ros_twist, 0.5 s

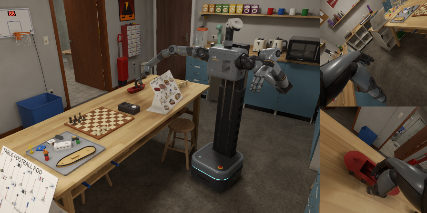R 299 -838 46, 0 -1 -100, 11 -99 1, 33, tips 17 22 124, 26 71 125, 6 71 124, -13 40 67. L 419 439 404, 0 0 -100, -100 0 0, 96, tips 17 13 122, 29 -106 123, 6 -107 125, -18 -107 121. Base. Camera 1840 1003 914, -65 -64 -42, -70 71 0

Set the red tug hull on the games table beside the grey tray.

right_twist: {linear: {x: 0.000, y: 0.000, z: -0.026}, angular: {x: 0.00, y: 0.00, z: 0.00}}
right_gripper: {position: 0.018}
right_thumb: {thumb_x: 0.000, thumb_y: 0.018, thumb_z: 0.000}
right_index: {index_x: 0.000, index_y: -0.013, index_z: 0.000}
right_middle: {middle_x: 0.000, middle_y: -0.014, middle_z: 0.000}
right_ring: {ring_x: 0.000, ring_y: 0.000, ring_z: 0.000}
left_twist: {linear: {x: 0.000, y: 0.000, z: 0.000}, angular: {x: 0.00, y: 0.00, z: 0.00}}
left_gripper: {position: 0.096}
left_thumb: {thumb_x: 0.000, thumb_y: 0.000, thumb_z: 0.000}
left_index: {index_x: 0.000, index_y: 0.000, index_z: 0.000}
left_middle: {middle_x: 0.000, middle_y: 0.000, middle_z: 0.000}
left_ring: {ring_x: 0.000, ring_y: 0.000, ring_z: 0.000}
cmd_vel: {linear: {x: 0.000, y: 0.000}, angular: {z: 0.000}}
